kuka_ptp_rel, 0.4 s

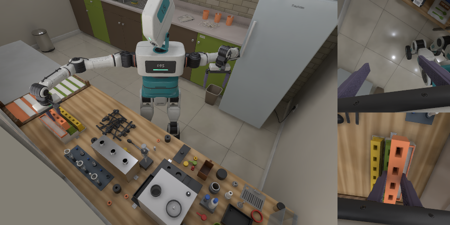R joints 103 70 -96 57 78 -104 -66, 420 -653 188, -16 -17 -97, 78 -62 -1, 33. L joints 87 105 -47 139 122 -114 41, 200 380 264, 0 0 -100, 0 -100 0, 128. Torso joints 327. Base. Camera 1124 -10 1016, -66 6 -75, 4 100 4

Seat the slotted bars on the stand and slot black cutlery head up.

R: PTP_REL {A1 -6.28, A2 -4.19, A3 0.52, A4 -15.31, A5 0.29, A6 7.58, A7 -9.59}
R: GRIP(23.6)
L: PTP_REL {A1 0.03, A2 0.09, A3 -0.01, A4 -0.01, A5 0.02, A6 0.00, A7 -0.09}
